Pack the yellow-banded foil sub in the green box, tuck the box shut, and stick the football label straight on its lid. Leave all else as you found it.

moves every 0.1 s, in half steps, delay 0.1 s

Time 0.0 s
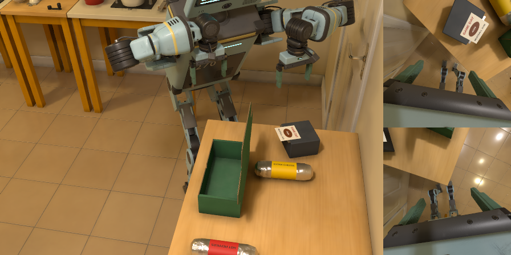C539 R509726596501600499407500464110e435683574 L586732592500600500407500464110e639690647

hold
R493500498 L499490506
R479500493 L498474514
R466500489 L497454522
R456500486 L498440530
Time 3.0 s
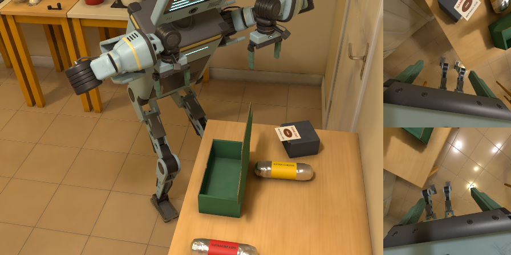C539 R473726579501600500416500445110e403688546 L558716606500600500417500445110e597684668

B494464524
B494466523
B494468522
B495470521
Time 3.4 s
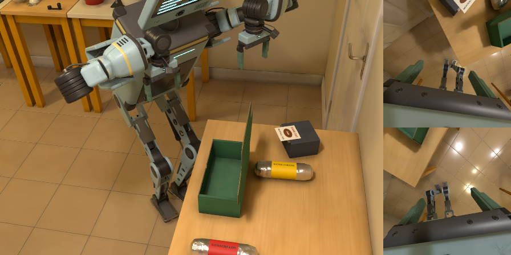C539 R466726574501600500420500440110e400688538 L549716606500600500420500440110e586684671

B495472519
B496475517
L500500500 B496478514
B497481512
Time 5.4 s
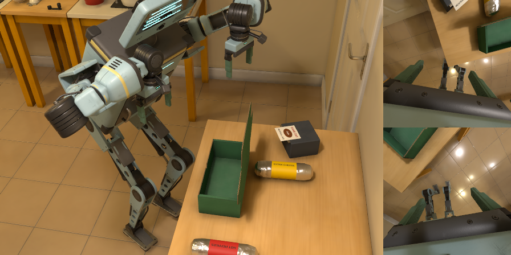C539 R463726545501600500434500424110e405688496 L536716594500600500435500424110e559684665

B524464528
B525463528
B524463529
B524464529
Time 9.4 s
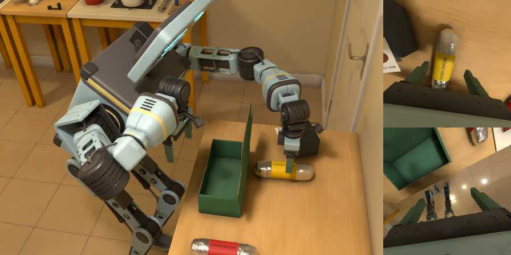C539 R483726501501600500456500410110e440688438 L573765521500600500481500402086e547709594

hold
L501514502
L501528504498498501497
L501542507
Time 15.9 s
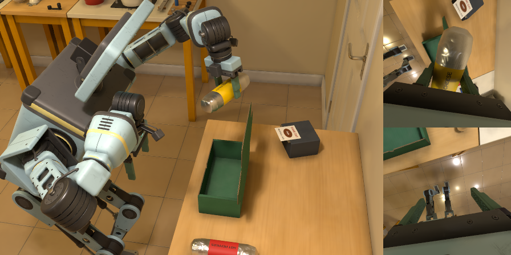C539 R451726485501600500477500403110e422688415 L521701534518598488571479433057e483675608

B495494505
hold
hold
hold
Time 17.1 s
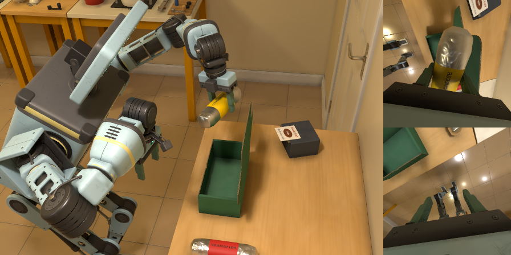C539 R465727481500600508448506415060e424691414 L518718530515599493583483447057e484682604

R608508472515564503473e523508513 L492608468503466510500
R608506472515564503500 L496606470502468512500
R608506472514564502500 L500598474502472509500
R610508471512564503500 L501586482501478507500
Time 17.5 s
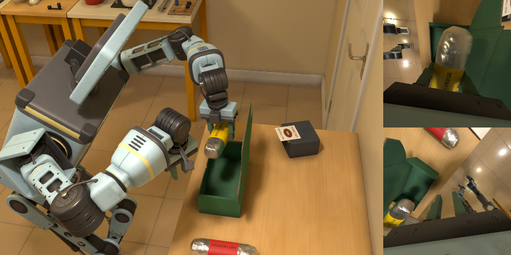C539 R486728476502598518417512445026e428693416 L517739524509600497594490466057e487690599

R610508471514564502500 L500564487500486503500
R608508472514564502500e535502531 L501540492
R600506474512558503500 L501518494
R589506477511552501500
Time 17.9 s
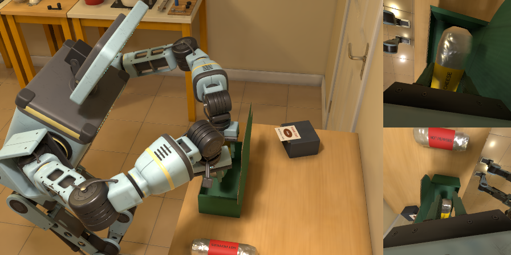C539 R510730470509596525401512491026e437695422 L517754521507600499597493477057e489697595

R566506483508540501500 L501498502
R543502489504526499500
R522500495
R507500499502504499500
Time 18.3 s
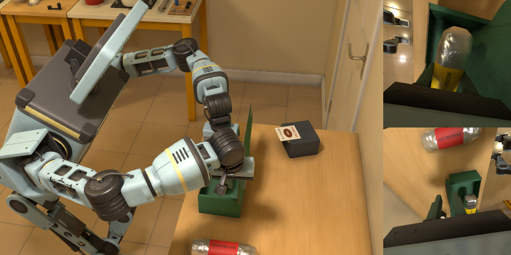C539 R525731466516595528403510522026e443696429 L518755521507600499597493477057e489698595

R500500500
hold
R498500501 L500500500
R493500508 L500514500
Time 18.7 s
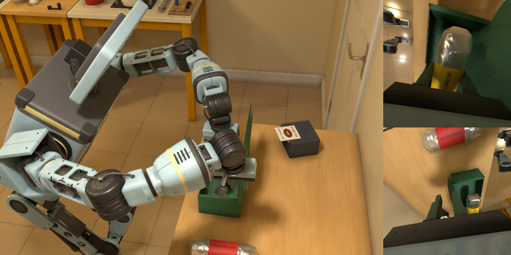C539 R526731465517594528403510524026e443696429 L517755520507600498597493477057e489698595

R488500514 L500532500
R490500516 L503552500
R490500513 L504564499e505526496
R493500508 L504568499
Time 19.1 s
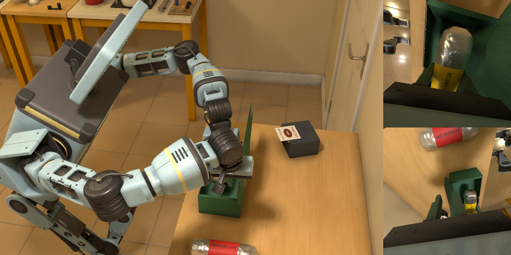C539 R524731468517594528403510523026e443696428 L518762520507600498597493477057e490701595

L503564498
L504552499
L503540500
L502528499
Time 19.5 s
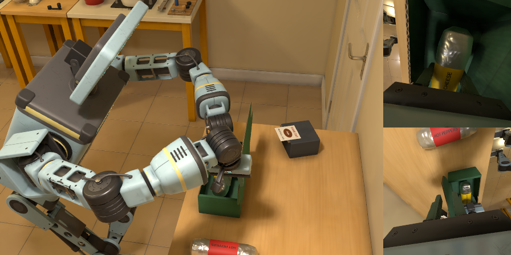C539 R523731469517594528403510523026e442696428 L519776520507600499597493477057e491708594

L502522499500500500513
L500512500
hold
hold
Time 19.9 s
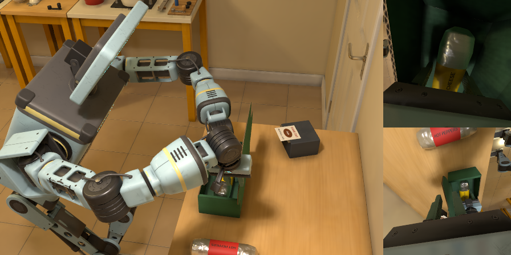C539 R523731469517594528403510523026e442696428 L519781520507600499597493477070e491711593

L500498500
L499480498
L497454500
L495426504
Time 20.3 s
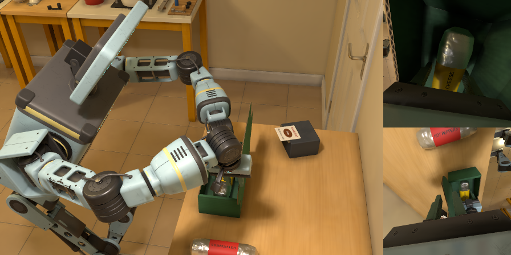C539 R523731469517594528403510523026e442696428 L519780520507600499597493477070e491710593

L493406508498500501497
L496396524494500502500
L499396544488500502497e493448565
L504400563486502501500e489452583
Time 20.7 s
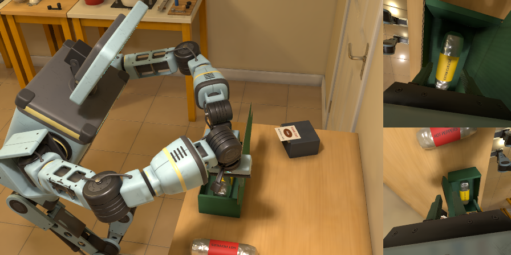C539 R523731469517594528403510523026e442696428 L518758524506600495597493477064e490698603

L509406572486502501497
L520414576487502503500
L534422578484502502497
L555440576483502504500
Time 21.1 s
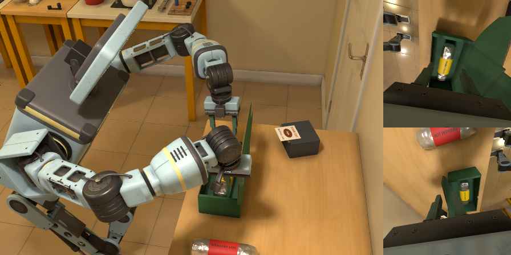C539 R523731469517594528403510523026e442696428 L520739538506599485597491477061e487693617

L576460570484502502497
L589486557486500501500
L589502544487500503497
L568510530491500502500
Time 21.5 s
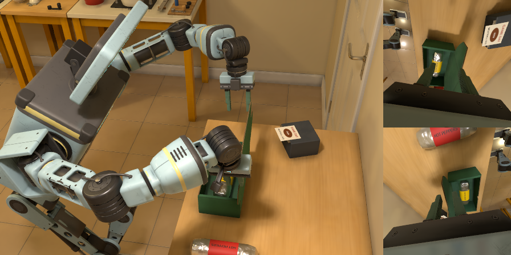C539 R523731469517594528403510523026e442696428 L535730553504596473597490477055e485695627

L544508516494500499497
L521506507
L507502502499500498497
hold
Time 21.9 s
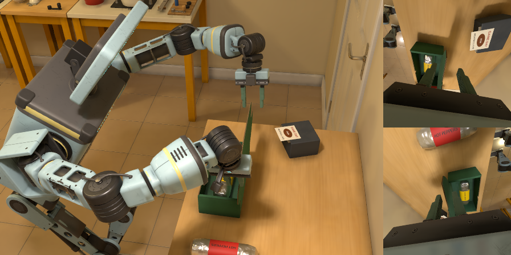C539 R523731469517594528403510523026e442696428 L546732558503595468597489477046e487698625

L500500500500500500497
hold
L499500498500500500497
hold
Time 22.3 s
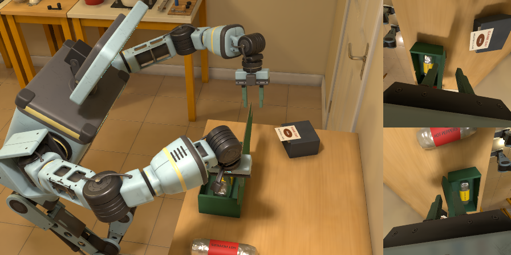C539 R523731469517594528403510523026e442696428 L546732558503595468597489477043e487698625

L500500500500500500497
hold
L500500500500500500497
hold
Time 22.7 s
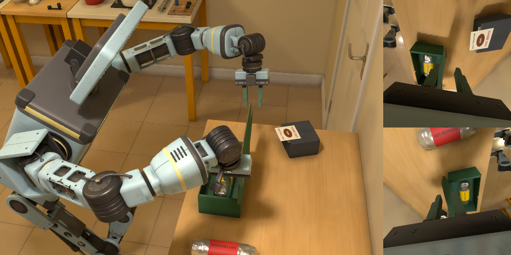C539 R523731469517594528403510523026e442696428 L546732558503595468597489477037e487698625

L500500500500500500497
hold
L500500500500500500497
R503506500500500503500 L498506497501500504495
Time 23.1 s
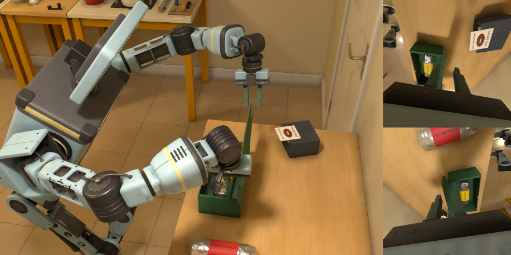C539 R523731469517594528403510523026e442696428 L546732558503595468597489477028e487698625

R507520502502500509500 L494514492502500509500
R512536506503500513488 L492526486504500512488
R515546509503500513500 L492536483504500512500
R512544508502500509500 L492538483503500510500e505510483
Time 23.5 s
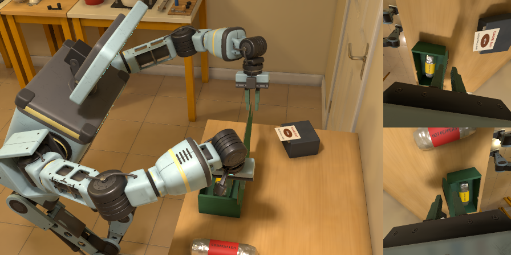C539 R524735470511595529403504523023e445698431 L545735556498595469597495477014e488699622

R506536508501500504500 L493532488
R499522508501504502500 L494520492498496501500
R495510507500514500500 L493510498500486500500
R491500505500526500486 L491500502500472500486
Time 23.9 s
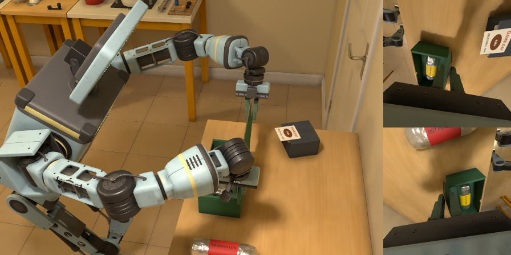C539 R526743471507595530403499524014e448702433 L543742553493595470598500478014e489701620

R487498506500538500500 L486498501500462500500
R485500507500546500500e473484473 L480500501500456500500
R483500508500548500500e474478477 L479500499500454500500
R483500511500548500500e482482484 L480500498498452501500
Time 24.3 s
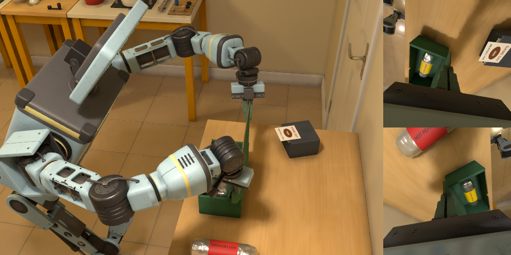C539 R523743473515595527413500549002e443700428 L540742554502595469600500505002e487700627

R486500514501548502500e483484488 L483500495498452501500
R488500514500548503500 L484500492500452500500
R488500514500548503500 L483500491500452500500
R490500516500548503500 L483500491500454503500e494478499
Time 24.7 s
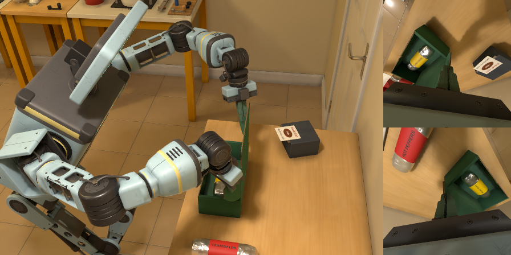C539 R520743476526595519440500580002e439695425 L536742553514595472590499544002e484697632

R491500517500546503500 L483500488500454503500
R492500519500546503500 L484500487500452500500
R493500521500548503500 L485502484500454500500
R496500521500548500500 L486502483500454500500
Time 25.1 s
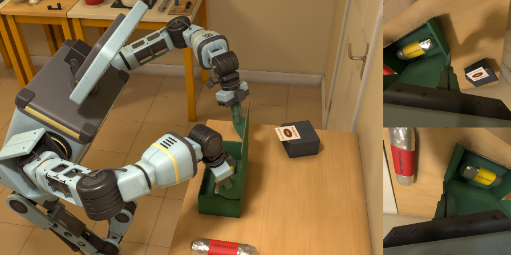C539 R518743479531595509472500596002e440690428 L533742550523595479568499574002e483692630

R496502521500546500500 L486502483499454498500
R495502522500544497500 L486504483498456497500
R495504522499542493500 L486506483496458495500e500480477
R493506521498538488500 L485508484494462489500
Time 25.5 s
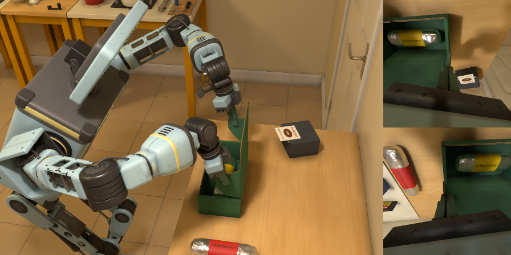C539 R517744483535594497508500600002e441686432 L530742547532594488538499593002e483688626

R491510520498530481500 L483512488492470483500
R488514517497520477500e496484508 L481516492491480479500
R486518514494514474500 L481518495490486475500
R484520512493508472500 L480522498489492473500
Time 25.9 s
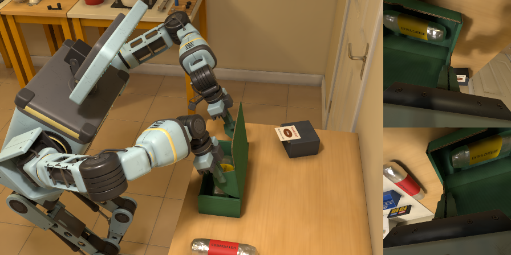C539 R515745486546588488528498596002e441683433 L527744546546588491518500598002e483686625

R485522510490502472500 L482524499490498472500
R485524507489498470500 L483526501492502471500e502508509
R485526507488496472500 L484528502492504471500e504512505
R488524507488496476500 L486524501493506475500
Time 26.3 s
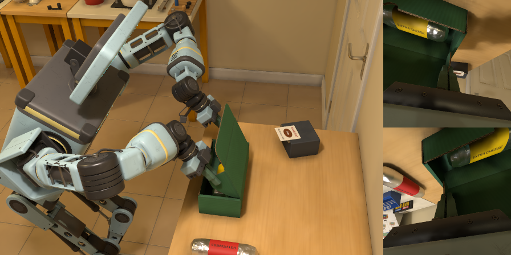C539 R511749487566573482532495595002e440683433 L523748546567573488514503599002e482687627

R491520505489496480500 L487520500495504481500
R495514504491496489500 L490514497497504490518
L495508497498504497500
R501506502497500502500
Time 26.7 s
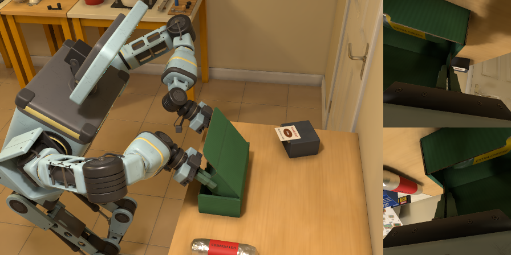C539 R509753488578560481528494596002e442686433 L520752546579559484517504598018e484691627

hold
L494494502
L478482505
L466474509498500504512
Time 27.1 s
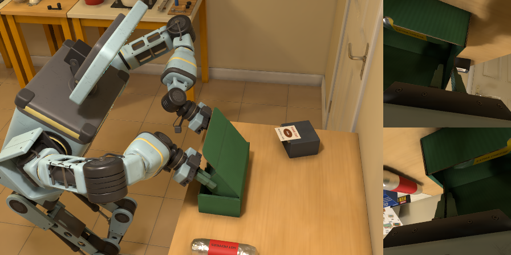C539 R509753488578560480528494596002e442686433 L520752547578560483518504598020e484691628

L466472512493500511500e483480527
L477476513485500520500e478488546
L491484515478500530500e476506566
L501490517470500539500e470518578
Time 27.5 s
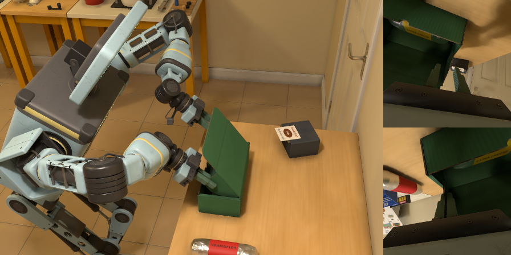C539 R509753488578560481528494596002e442686433 L513746549574565480517512598032e480688634

L505488516465502546500
L504484515460502550500
L504484515459500551500
L504482515460500550500
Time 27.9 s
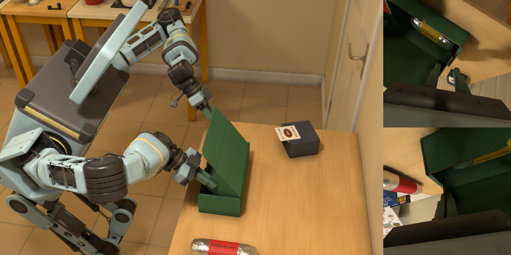C539 R509753488578560481528494596002e442686433 L513743552549577460509541591032e473693650

L504480512461502551500
L503478508460502552500
L502478506459502551500
L504478505460502550500
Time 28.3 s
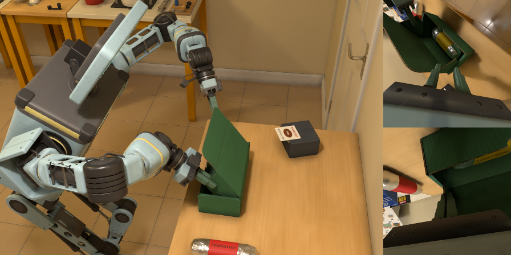C539 R509753488578560481528494596002e442686433 L514738555516573433485569571032e468704660

L505476503461500551500
L504474499460500552500
L505474496459502551500
L503474495460502550500
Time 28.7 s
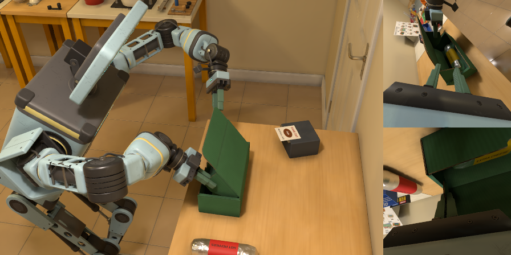C539 R509753488578560481528494596002e442686433 L515733556494554416460576551032e468711661

L504474492461502551500e511532488
L504476489462502548500
L504478489464500544500
L504484492472500535500
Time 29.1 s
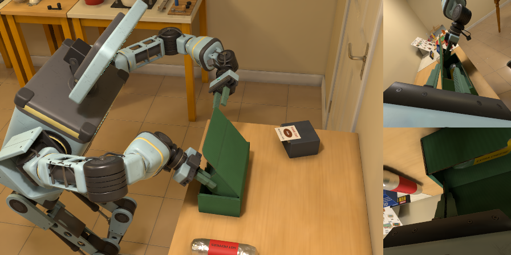C539 R509753488578560481528495596002e442686433 L516728554479521404433569529032e470718659

L503488495482500525500
L502492496488502514500
hold
L500500500498500501500
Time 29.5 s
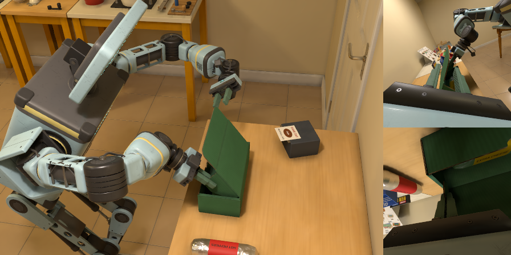C539 R509753488578560481528495596002e442686433 L517725553477501403421558519032e471724657

hold
hold
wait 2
L503500500
hold
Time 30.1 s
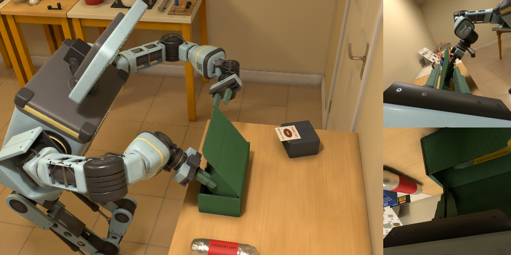C539 R509753488578560481528495596002e442686433 L517725553477500403420557519032e471724657

hold
hold
L497502490
L491504479500500500482
L488504469
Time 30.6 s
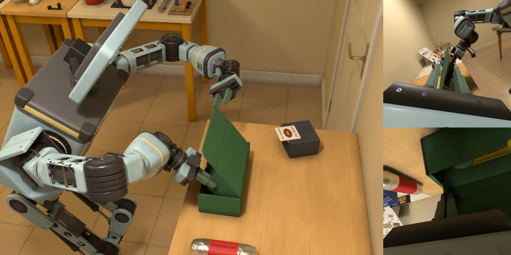C539 R509753488578560481528495596002e442686433 L516725551477500403420558519029e472724657

L489502463
L491500466
R501504502498500501518 L495500478500500500486
L498500488
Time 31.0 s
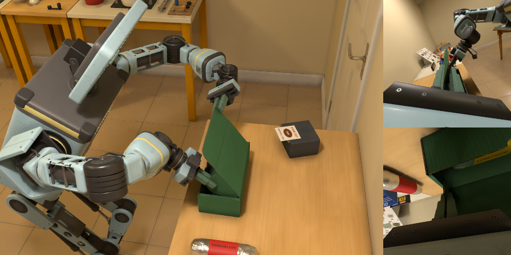C539 R509753488578560481528495596002e442686433 L514725544477500403420558519014e474725654

R503502500
hold
R499500498 L496502498500500497500
R487490503 L494506499498500491500
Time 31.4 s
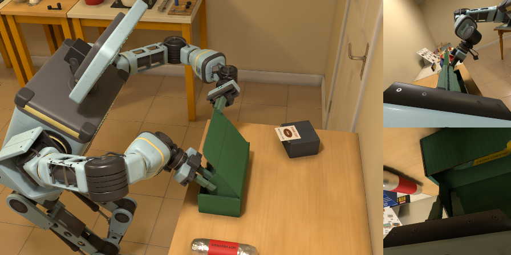C539 R509753488578560480528495596020e443686433 L514725543477500403421558519002e474725654

R468476508500500503500e489496493 L493508501495500481500
R445460511502502509500e479490483 L488512502492502468500e497508505
R428450512504500517500e468476479 L487518503491500456500
R415444509508498532500e461486467 L485520504487500449500
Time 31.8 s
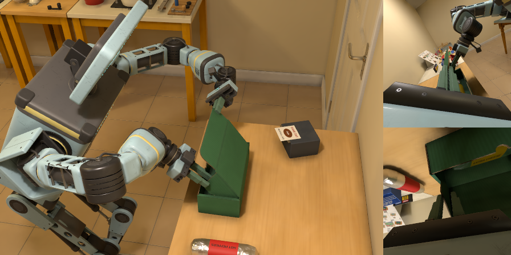C539 R502749490576562480529496596020e440685431 L512726544477500403430569517002e473726655

R413444506509496547540e463504460 L487524503485500443500
R433452510505486545540e473502473 L488524502484500438500
R464462516499474537540 L491526502484500438500
R500472523492460529540 L494526502484498438500
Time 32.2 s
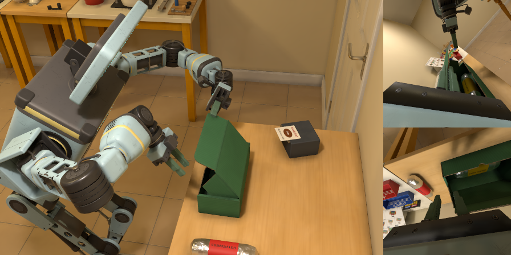C539 R485737491556582486524499597038e433683425 L509731544476500403464593509002e471731656

R528480529487450523536 L497526502484498438500
R539484530485446520500 L501526502483500440500
R542486530487444518500 L503526500483500440500
R542484530488442517500 L504524499483500440500
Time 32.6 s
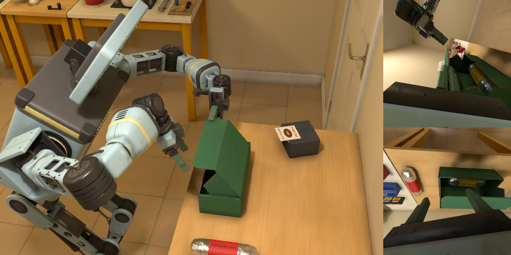C539 R489731498542591496484511598089e437683429 L508738544476500403514599497002e469739656

R541484529487442516500e531502536 L507522499484500441500
R541484529485442517500e532496543 L509520498485500446500
R541484529485442517500 L509518498487500454500
R540484527487442516500 L506512498489500467500
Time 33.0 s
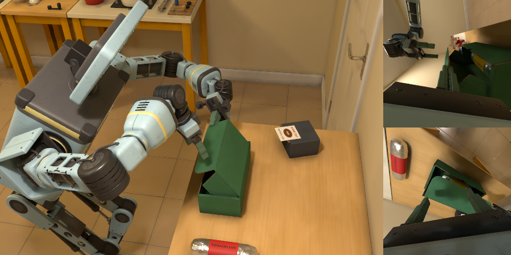C539 R497728504531595502447516583089e442683435 L509743544476501403549586489002e469743654

R538484526487442516500 L504508499493500478500
R540484527487444516500
R540490527487446516500 L500500500496500495500
R536508525490454516500 L500500500
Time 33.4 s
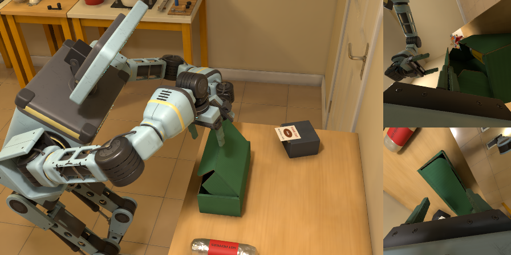C539 R506724510518598502415514551089e450684448 L511745544476501403563576486002e469745653

R530526525492464516500
R524550524498478517500
R520566522501488514500
R514560517502496512500
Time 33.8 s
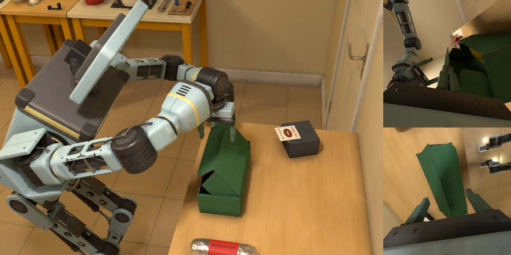C539 R513730516504600500403504525089e457689461 L510745544476501403564576485002e469746653

R506540511501500507500
R502520506502500503500
R501506502
R500500500500500500500
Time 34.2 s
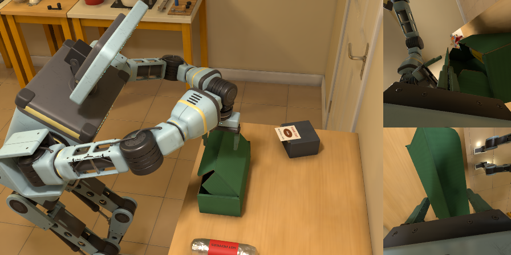C539 R514740518498600501403497523089e460695465 L511745544476501403564576485002e469746653

hold
R500502500
R497512500501500502500
R493524501501502504500
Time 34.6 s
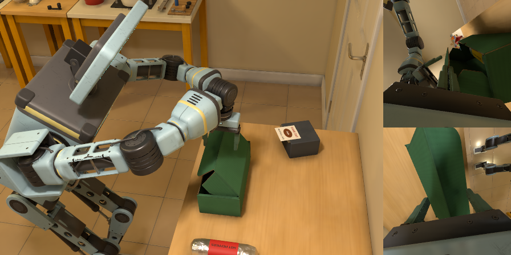C539 R514740518498600501403497523089e460695465 L511745544476501403564576485002e469746653

R494528502
R496524501500500503488 L500498500497500500512
R499514498
R500504500 L498496501e498496504
